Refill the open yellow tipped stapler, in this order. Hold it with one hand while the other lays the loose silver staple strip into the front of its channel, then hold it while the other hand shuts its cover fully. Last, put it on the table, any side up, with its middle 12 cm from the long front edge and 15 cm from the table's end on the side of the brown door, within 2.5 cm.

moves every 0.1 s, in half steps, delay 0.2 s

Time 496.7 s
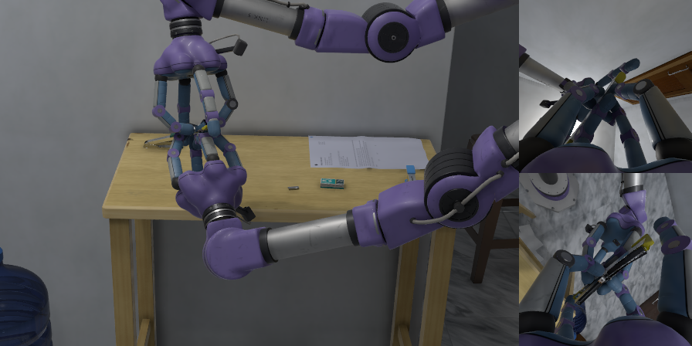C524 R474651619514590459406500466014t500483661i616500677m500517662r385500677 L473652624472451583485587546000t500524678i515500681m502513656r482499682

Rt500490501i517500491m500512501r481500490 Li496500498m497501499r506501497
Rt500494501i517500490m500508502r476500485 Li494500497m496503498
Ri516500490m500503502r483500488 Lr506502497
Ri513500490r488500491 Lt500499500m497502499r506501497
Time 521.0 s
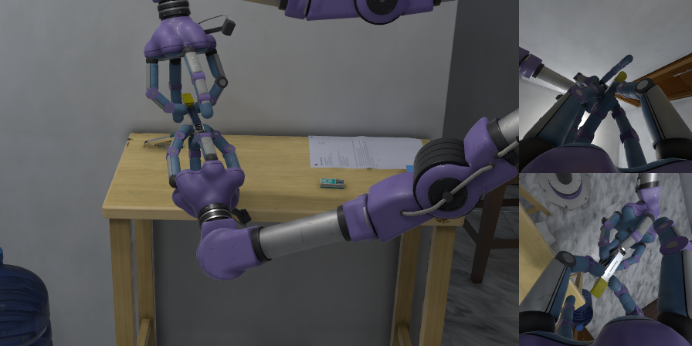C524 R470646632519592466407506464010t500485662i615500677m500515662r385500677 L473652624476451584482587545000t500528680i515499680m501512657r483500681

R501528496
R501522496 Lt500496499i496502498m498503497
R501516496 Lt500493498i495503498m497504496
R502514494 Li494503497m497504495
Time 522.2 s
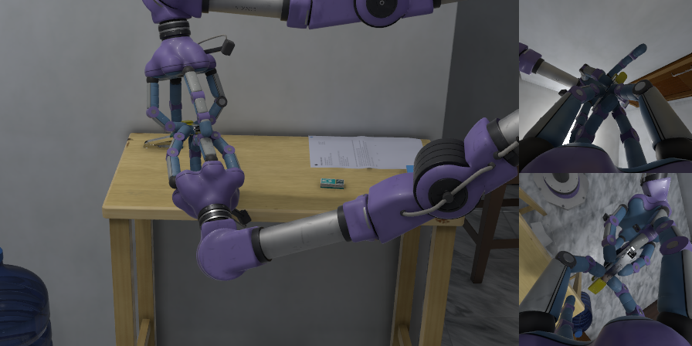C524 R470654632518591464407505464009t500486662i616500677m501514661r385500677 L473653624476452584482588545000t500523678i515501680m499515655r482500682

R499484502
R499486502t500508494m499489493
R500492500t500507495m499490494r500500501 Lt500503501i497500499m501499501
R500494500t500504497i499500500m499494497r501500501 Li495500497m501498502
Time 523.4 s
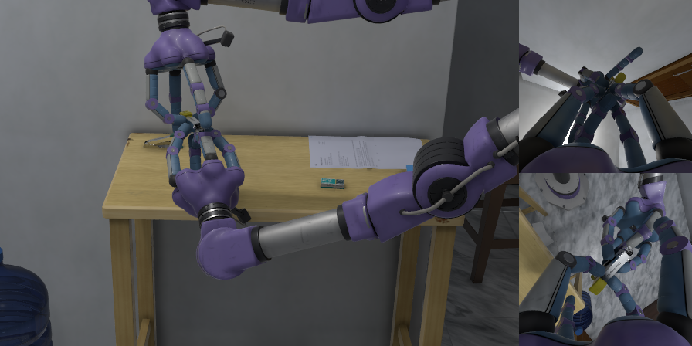C524 R469651632519591464407505464010t500486662i616500677m500515663r384500677 L473652624477451584482587545000t500525679i515500680m501512657r482499682

Rt500503497m500494496 Li503499500
Lm501502499r497500500
Rt500504497 Li503500500r497500500
hold
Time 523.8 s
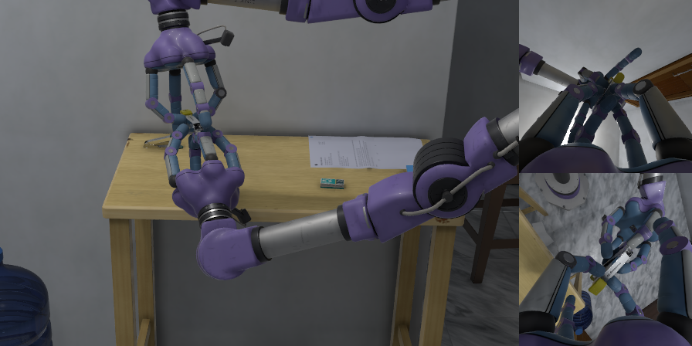C524 R469651632519592464407505464010t500486662i615500678m500515662r385500678 L473652624476451584482587545000t500525679i519499680m499512657r478500682

Li503501500r497500500
Li503501500r497500500
hold
Li503500500r497500500
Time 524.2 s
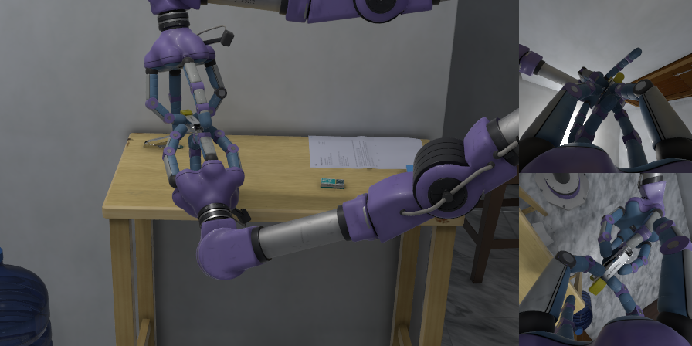C524 R469651632519592464407505464010t500485662i615500677m500515662r385500677 L473652624476451584482587545000t500525679i522500680m499513656r475500682

Li503500500r497500500
hold
R500498500 L501504498i503500500r497500500
R499496502 L503508492i503500500r497500500
R498492503 L507514485
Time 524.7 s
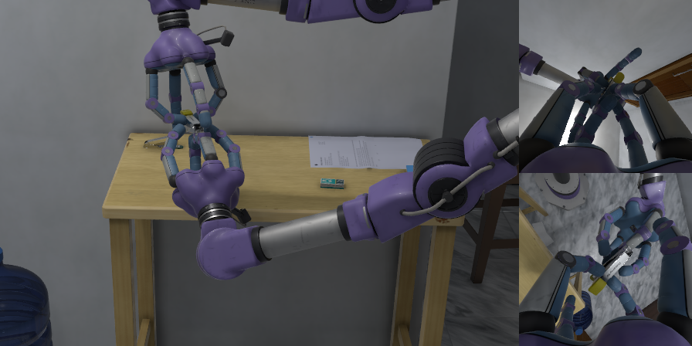C524 R469651632519591464407505464010t500485662i615500677m500515662r385500677 L473652624476451584482587545000t500525679i525500680m499513656r471500681

R498488506 L509522479i503500500r497500500
R497488508 L511528473i503500500r497500500
R494490511500502500500 L514532470
R489502520502506501500t500505497i501500500m501493495 L514532473i503500500r497500500
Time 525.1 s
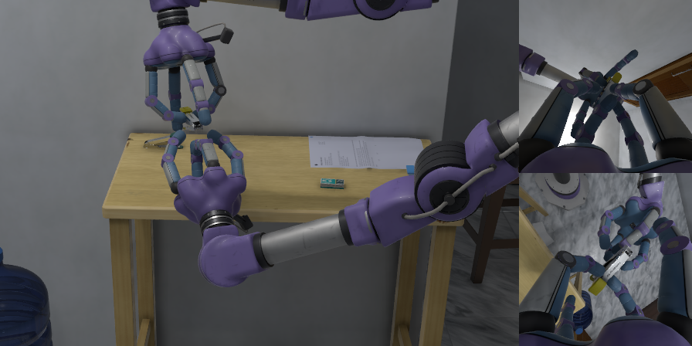C524 R469649633519591464407505464010t500485662i615500677m500515662r385500677 L474655621476452584482587545000t500525679i528500680m499513656r468500681

R487520533503512502500t500506496m501491494 L511526476i503500500
R481540546506518505500t500507495m500490493 L507516485
R478558557508522509500t500508494m500488491 L505510491i501500499r500500499
R476570565510524510500t500509493m500487490
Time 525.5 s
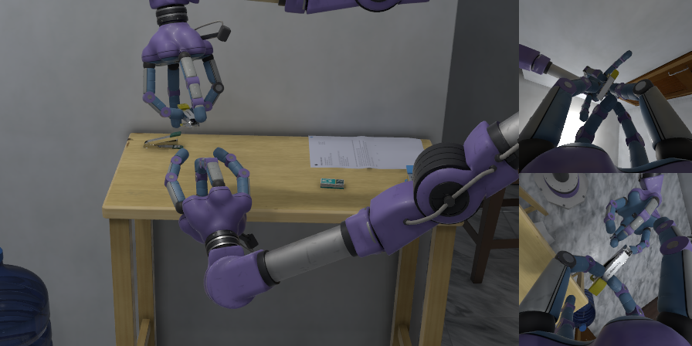C524 R467650637516592464405505469010t500485662i616500677m500515662r385500677 L477662615476451584482587545000t500525679i531500680m499513656r465500681

R479576575511526511500m500486489 Lr501500499
R481576579513526513500 Lr502500499
R484576582514524514500t500509494m500486490 Lr502500499
R487572584514524514500
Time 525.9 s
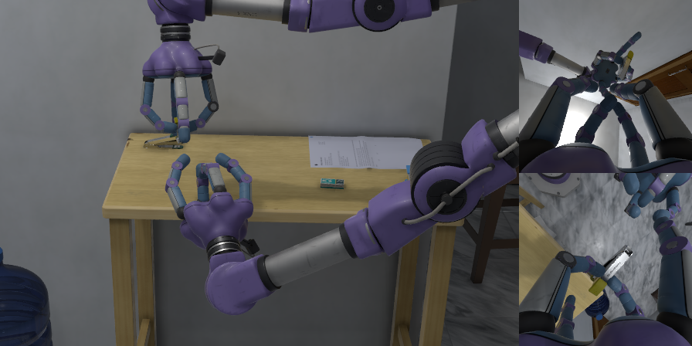C524 R462664651505595469401500485009t500486662i616500677m500515662r385500677 L477663614476451584482587545000t500525679i532500679m499513656r466500680

R492570588516524515500 Lr501500499
R495566590518522516500
R499562591520520516500
R502558594520518516500
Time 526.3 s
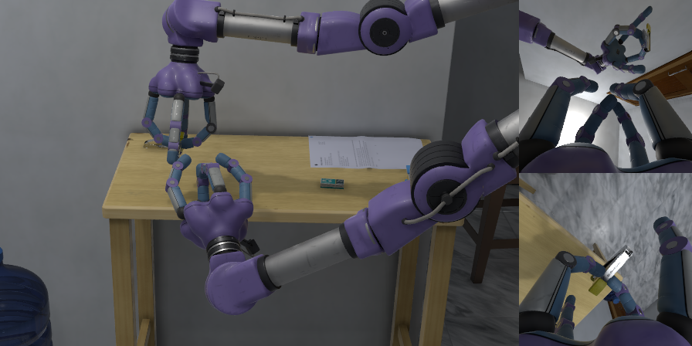C524 R459679669492597479400492502009t500486662i616500677m500515662r385500677 L477663614476451584482587545000t500525679i532500679m499513656r467500680

R505556593519518518500
R504550585518516516500
R503546571517512514500
R496544550513508510500
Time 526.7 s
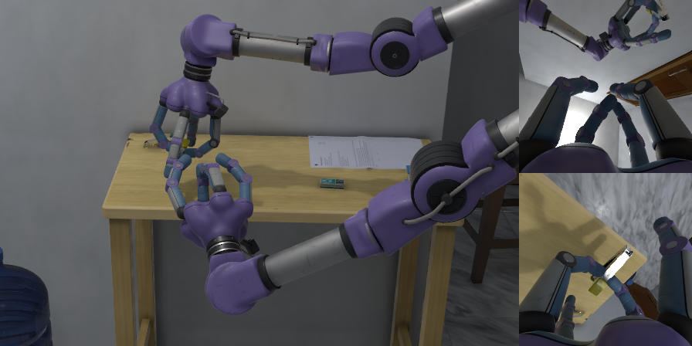C524 R459692689479598494403480514009t500486662i616500677m500515662r385500677 L477663614476451584482587545000t500525679i532500679m499513656r468500679

R491544534509504507500
R487540520
R484538508
R483530502
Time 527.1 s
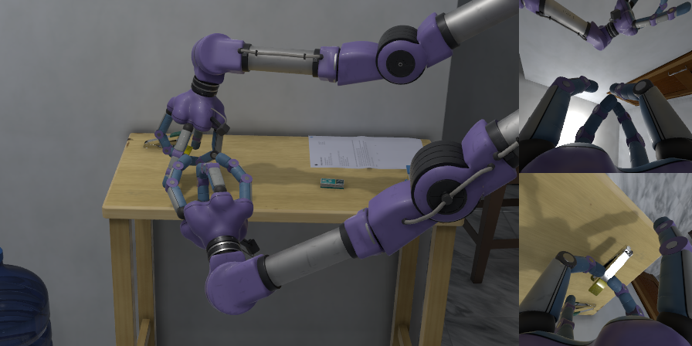C524 R458701701472596504406472518009t500486662i616500677m500515662r385500677 L477663614476451584482587545000t500525679i532500679m499513656r468500679

R489524501
R494516501
R497514500
R498510499
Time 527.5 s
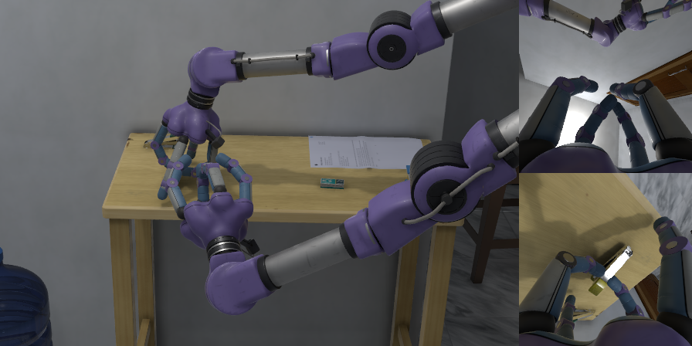C524 R455708702472596505406471518009t500486662i616500677m500515662r385500677 L477663614476451584482587545000t500525679i532500679m499513656r468500679

R498504499
R500504500
R500504500
hold
